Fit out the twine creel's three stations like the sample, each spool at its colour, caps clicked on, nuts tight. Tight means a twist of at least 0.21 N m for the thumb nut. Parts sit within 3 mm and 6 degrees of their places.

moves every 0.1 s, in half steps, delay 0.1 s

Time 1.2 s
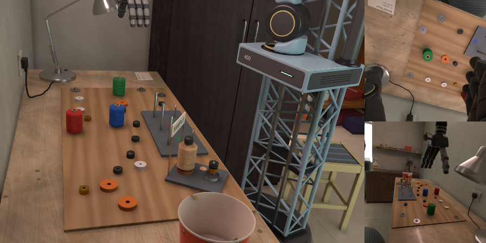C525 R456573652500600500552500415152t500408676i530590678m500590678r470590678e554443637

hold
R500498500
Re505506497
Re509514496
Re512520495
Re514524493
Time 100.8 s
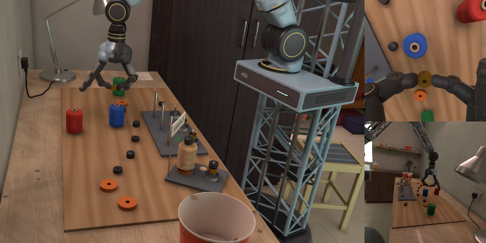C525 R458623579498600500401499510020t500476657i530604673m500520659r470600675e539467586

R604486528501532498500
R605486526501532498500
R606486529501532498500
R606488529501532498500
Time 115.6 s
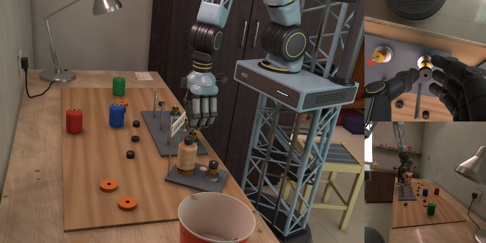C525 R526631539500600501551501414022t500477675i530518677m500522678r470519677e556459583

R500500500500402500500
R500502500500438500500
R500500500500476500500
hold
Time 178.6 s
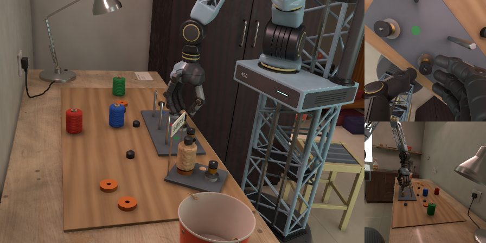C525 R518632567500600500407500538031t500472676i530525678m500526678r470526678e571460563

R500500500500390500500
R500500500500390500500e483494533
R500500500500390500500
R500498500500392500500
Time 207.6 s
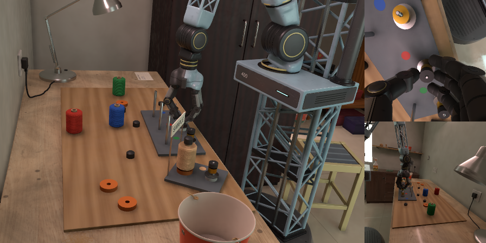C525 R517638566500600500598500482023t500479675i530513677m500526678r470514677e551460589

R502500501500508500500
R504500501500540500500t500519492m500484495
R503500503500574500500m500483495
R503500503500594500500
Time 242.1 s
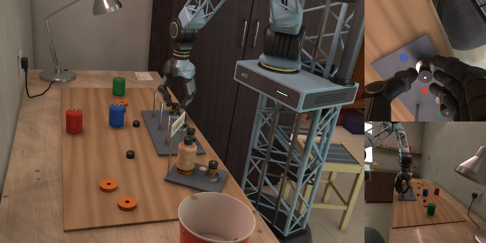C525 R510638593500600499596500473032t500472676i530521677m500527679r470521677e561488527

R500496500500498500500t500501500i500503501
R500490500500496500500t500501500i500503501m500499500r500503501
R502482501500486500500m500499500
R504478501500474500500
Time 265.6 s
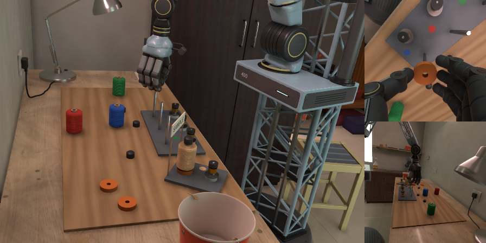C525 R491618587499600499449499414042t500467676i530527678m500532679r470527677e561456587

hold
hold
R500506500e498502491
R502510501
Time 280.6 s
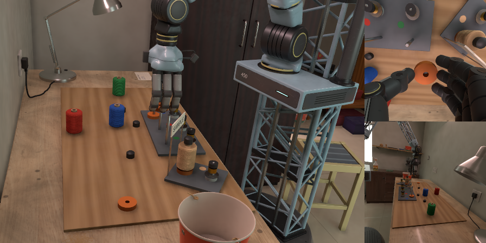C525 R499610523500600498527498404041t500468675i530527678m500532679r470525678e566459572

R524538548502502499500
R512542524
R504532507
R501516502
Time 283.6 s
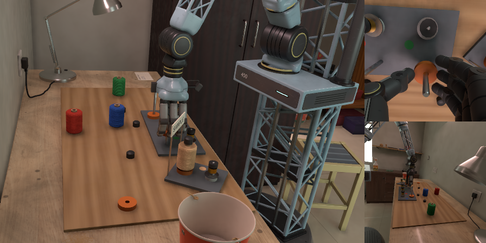C525 R504639534501600499525499403040t500468675i530526677m500532679r470525678e551469563

R500536500t500503500m500494499
R502526501t500501500m500498500
R502518501t500500499m500501500
R500508500t500500499i500501500r500501500
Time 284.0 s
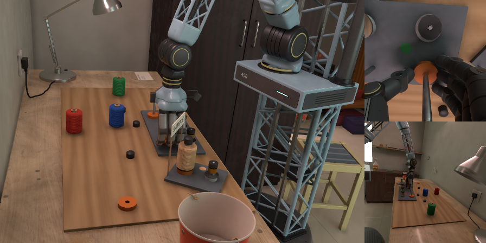C525 R505646534501600499525499403042t500468676i530526677m500532679r470525678e547472560

Rt500499500i500502500m500501500r500502500
Rt500499500m500501500
Rt500497500i500504500m500503500r500504500
Rt500494500i500508500m500506499r500508500
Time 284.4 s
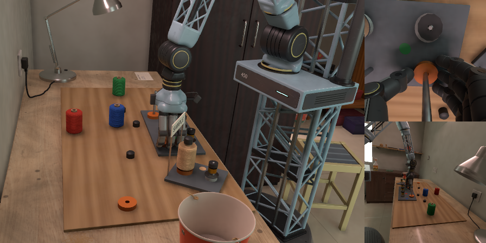C525 R504647534501600499525499403044t500467675i530528677m500534679r470526678e546472560

Rm500504499r500509500
Rt500497500m500501499r500507500
Ri500503500m500499500r500504500
R500496500
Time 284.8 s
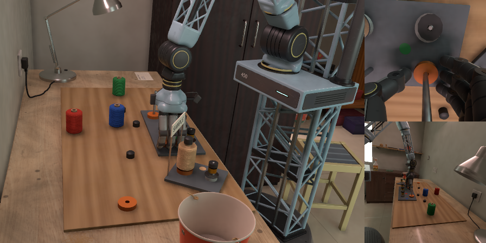C525 R505647534501600499525499403053t500462675i530535678m500538678r470535678e546472560

R500488500
R500472500
R500452500
R500426500e554458529
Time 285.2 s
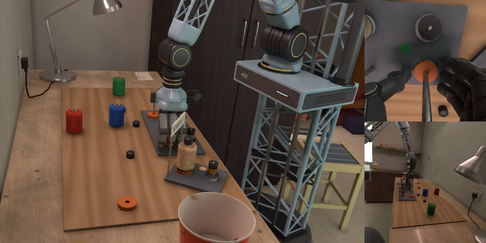C525 R504643534501600499525499403052t500462675i530536678m500537678r470536678e550469563

R502404501t500498500i500502500m500501500r500502500e568450539
R502392501500500500500e574448549
R499390496
R495394482
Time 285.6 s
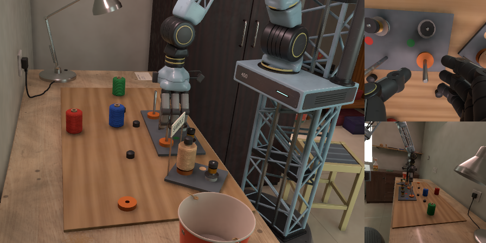C525 R505623534500600498525498403054t500461675i530538678m500537678r470537678e565459572

R488402461
R483422433
R478446411
R476470396
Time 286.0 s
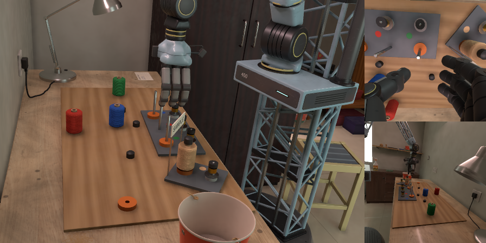C525 R503606527500600498525498403054t500460675i530538678m500538678r470538678e571456575

R473484391
R471496391
R472500389
R474502389
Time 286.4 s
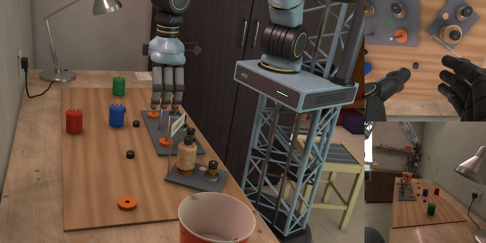C525 R497601505501600499525499403054t500460675i530538678m500538678r470538678e566461565

R476502390e478542434
R473504391498500501500e479544432
R473508391
R474518396
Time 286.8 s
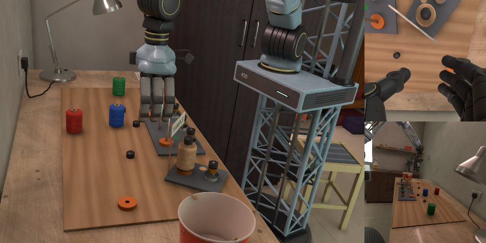C525 R490602480501600499525499403054t500460675i530538678m500538678r470538678e559472548

R475534400
R478556411
R483576425
R486592444
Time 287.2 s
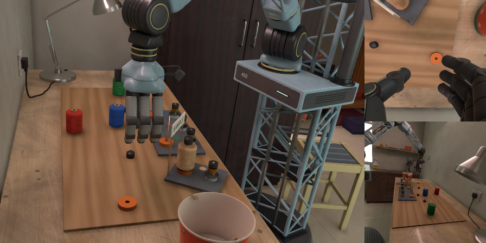C525 R485610460501600499525499403054t500460675i530538678m500538678r470538678e552486534

R490600460
R493604473
R496600484
R498586493e487544472
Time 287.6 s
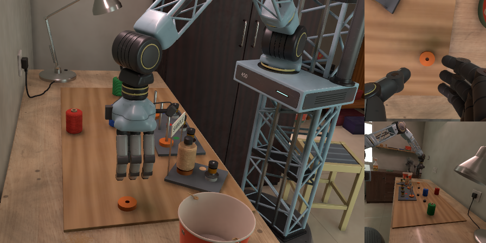C525 R483631452501600499525499403054t500460675i530538678m500538678r470538678e546500525

R499568498
R500546500
R498528501
R499512502
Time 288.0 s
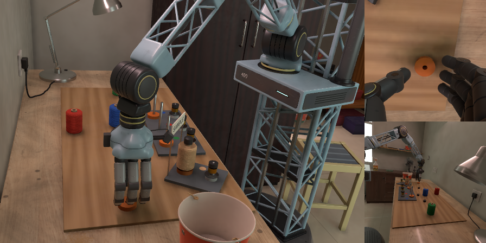C525 R483644451500600499525499403054t500460675i530538678m500538678r470538678e544506522

hold
hold
hold
R499508502
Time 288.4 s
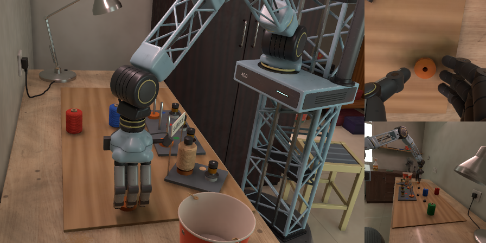C525 R483645451500600498525498403054t500460675i530538678m500538678r470538678e544506522

R499514502
R499520502
R500520500
R500518500
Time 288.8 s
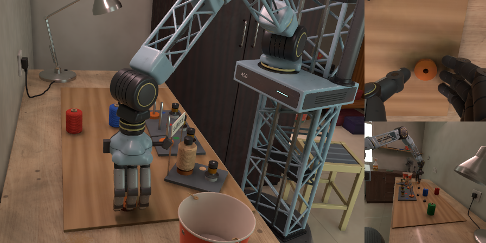C525 R483647451500600499525499403054t500460675i530538678m500538678r470538678e543507521

R500512500t500501500i500499500m500498500r500499500
Rt500504500i500496500m500495500r500495500
R500502500t500508500i500492500r500492500
Rt500504500i500491500m500495500r500495500
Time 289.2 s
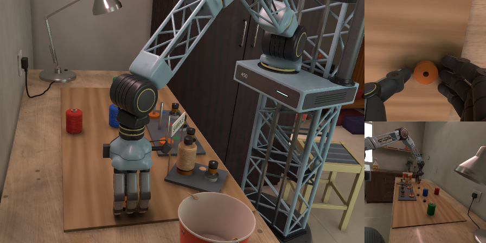C525 R483650451500600499525499403052t500461675i530537678m500536678r470537678e543509520

Rt500504500i500496500m500495500r500495500
Rt500504500i500496500m500495500r500496500
Rt500500501i500501500m500499500r500501500
Rt500503499i500499500m500499499r500500499
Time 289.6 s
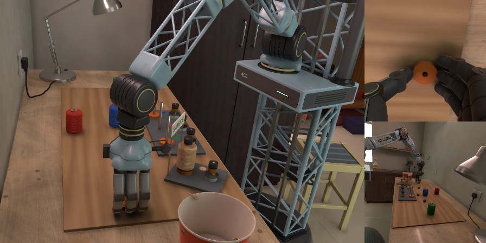C525 R483650451500600499525499403043t500466676i530529678m500532678r470529678e543509520

Rt500505499i500499500m500498499r500499500
hold
R501498502t500505499i500498500m500496499r500498500
R502492501i500498500m500495499r500498500
R500482500m500494499
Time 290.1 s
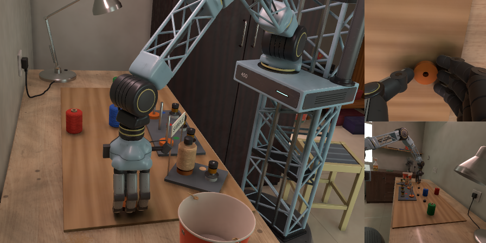C525 R483650451500600499525499403042t500467675i530528677m500533678r470528678e543508520

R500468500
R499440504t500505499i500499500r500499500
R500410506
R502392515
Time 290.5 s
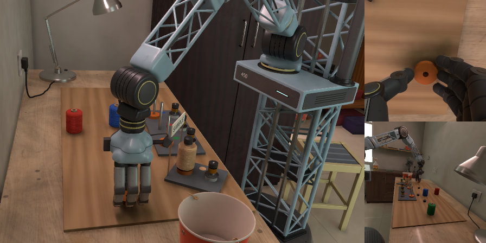C525 R483643451500600498525498403042t500467675i530527677m500532678r470527678e544504522

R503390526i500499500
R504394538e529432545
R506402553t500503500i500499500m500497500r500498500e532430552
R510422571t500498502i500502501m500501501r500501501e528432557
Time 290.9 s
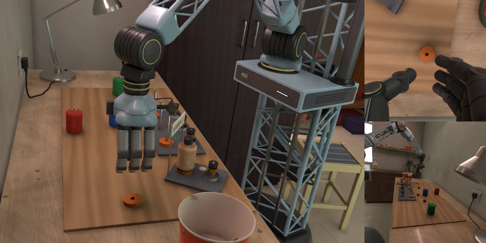C525 R483621456500600498525498403033t500472675i530526677m500527677r470527678e549491531

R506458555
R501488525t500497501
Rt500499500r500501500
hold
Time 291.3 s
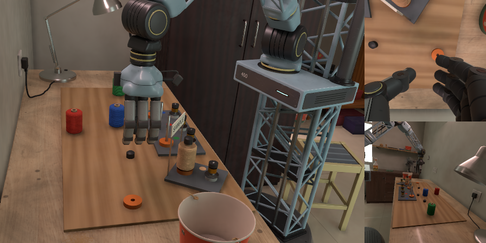C525 R485611466500600498525498403035t500470676i530527678m500528678r470527678e553481539

hold
R500512492t500498500i500502500m500502500r500502500
R503532480t500495500i500506500m500505500r500506500
R504562470t500491500i500509500m500509500r500509500
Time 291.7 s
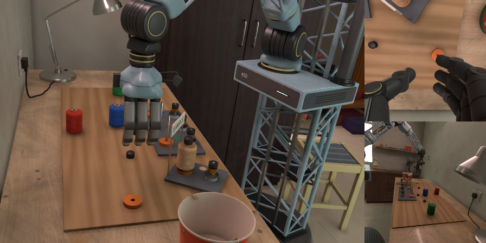C525 R485611466500600498525498403036t500469676i530528678m500528678r470528678e553482538

R504586464t500491500i500509500m500508500r500508500
R504600462t500494500
R504598464
R503584472
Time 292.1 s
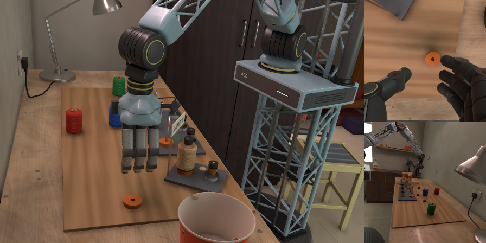C525 R486630458501600499525499403053t500461676i530538678m500537678r470537678e548495528

R501570480
R501550488
R502532494
R501514498
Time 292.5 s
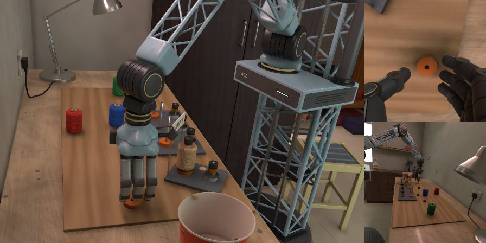C525 R486643454500600499525499403054t500460676i530538678m500538678r470537678e545502523

hold
hold
hold
hold
R500506500
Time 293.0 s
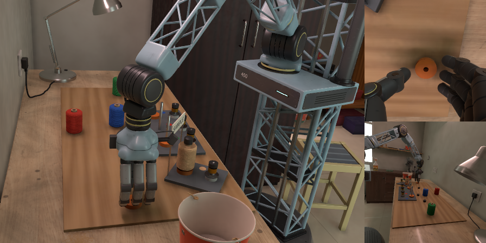C525 R486645454500600498525499403054t500460676i530538678m500538678r470537678e545503523

R500514500
R500522500
R500522500e501512490
R502516501
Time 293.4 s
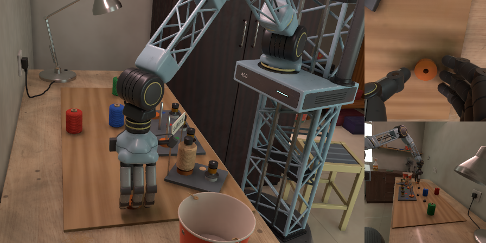C525 R486648454500600499525499403054t500460676i530538678m500538678r470537678e544505522

R502510501t500502500i500498500m500498500r500498500
R499506502t500505500i500494500m500495500r500494500
R498504501
Rt500505500i500494500m500495500r500494500
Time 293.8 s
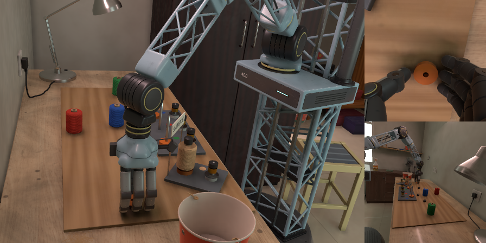C525 R486650454500600499525499403051t500461676i530537678m500536678r470536678e545506521

Rt500506500i500494500m500495500r500495500
Rm500495500
Rt500501500i500499500m500499500r500499500
Rt500504498i500500499m500498499r500499499
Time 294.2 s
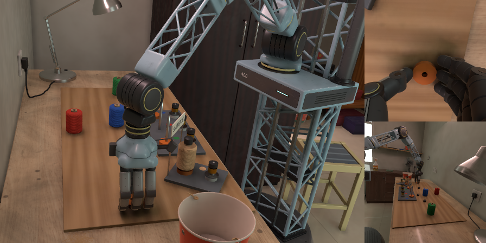C525 R486650454500600499525499403043t500465676i530529678m500531678r470529678e544506521

Rt500506498i500499499m500497499r500498499
hold
R500498500t500506499i500498500m500496499r500498500
R500496500
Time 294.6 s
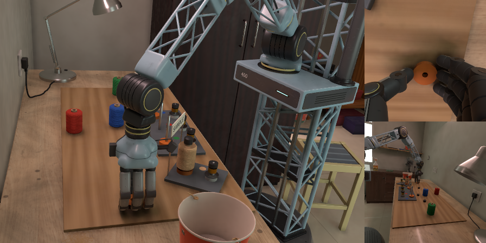C525 R486650454500600499525499403042t500466675i530528677m500532678r470527677e544506521

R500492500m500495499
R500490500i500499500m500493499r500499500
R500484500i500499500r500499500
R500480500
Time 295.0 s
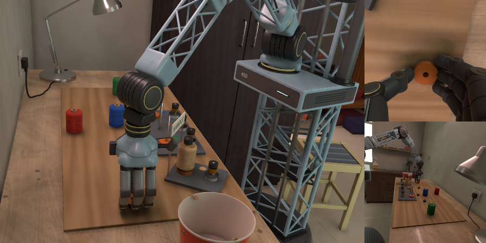C525 R486648454500600498525498403042t500468675i530527678m500532678r470526678e545505522

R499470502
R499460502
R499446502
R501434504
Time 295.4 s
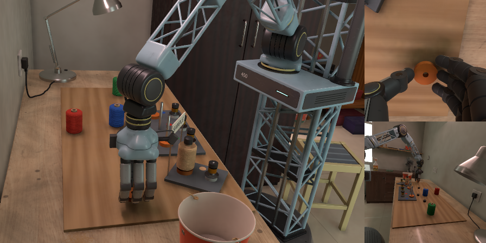C525 R486642454500600498525498403041t500468675i530526678m500532679r470525678e546500524

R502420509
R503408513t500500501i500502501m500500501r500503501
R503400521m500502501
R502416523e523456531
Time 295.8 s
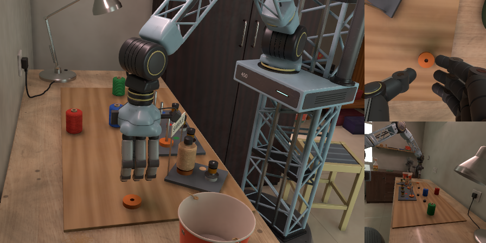C525 R486627455500600498525498403032t500471675i530527678m500526678r470526678e549493529

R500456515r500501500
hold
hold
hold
